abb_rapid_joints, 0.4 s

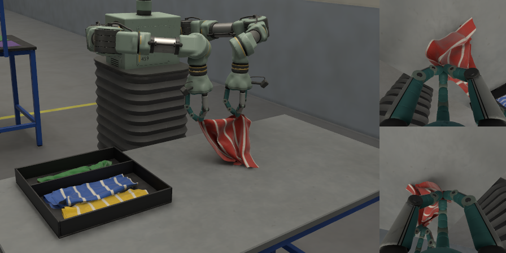R joints 99 25 -97 87 -112 99 38, 553 -101 171, 3 8 -100, -99 13 -2, 3, tips 0 -9 146, 8 5 146, -9 5 147. L joints 100 16 -102 79 -109 100 10, 559 64 162, -1 0 -100, 94 -35 -1, 0, tips 0 10 146, 3 -4 146, -6 -2 142. Torso joints 395. Base. Camera 1668 -1005 655, -74 58 -34, 60 80 4
T_ROB_R: MoveAbsJ [99.0,25.5,-97.2,87.3,-111.6,99.1,38.3], vmax, fine, tool0;
T_ROB_R: g_MoveTo 2.7;
T_ROB_R: Set_thumb [0.0,-8.7,146.3];
T_ROB_R: Set_index [7.6,4.6,146.4];
T_ROB_R: Set_middle [-9.1,5.2,146.5];
T_ROB_L: MoveAbsJ [100.4,16.5,-102.0,79.2,-109.3,100.2,9.6], vmax, fine, tool0;
T_ROB_L: g_MoveTo 0.0;
T_ROB_L: Set_thumb [0.0,10.2,145.9];
T_ROB_L: Set_index [3.3,-4.2,146.1];
T_ROB_L: Set_middle [-5.7,-2.0,141.8];
Set_torso [395.1];
Set_base [0.0,0.0,0.0];

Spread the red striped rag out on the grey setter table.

T_ROB_R: MoveAbsJ [104.2,21.8,-98.3,78.8,-110.2,103.7,34.0], vmax, fine, tool0;
T_ROB_R: g_MoveTo 30.2;
T_ROB_R: Set_thumb [0.0,16.8,129.5];
T_ROB_R: Set_index [-23.5,-13.6,119.7];
T_ROB_R: Set_middle [22.5,-12.9,119.7];
T_ROB_L: MoveAbsJ [104.1,14.6,-102.0,72.7,-107.8,102.5,3.9], vmax, fine, tool0;
T_ROB_L: g_MoveTo 24.3;
T_ROB_L: Set_thumb [0.0,-13.5,130.5];
T_ROB_L: Set_index [-24.6,13.9,119.3];
T_ROB_L: Set_middle [16.3,9.4,124.5];
Set_base [-0.1,-0.1,0.0];
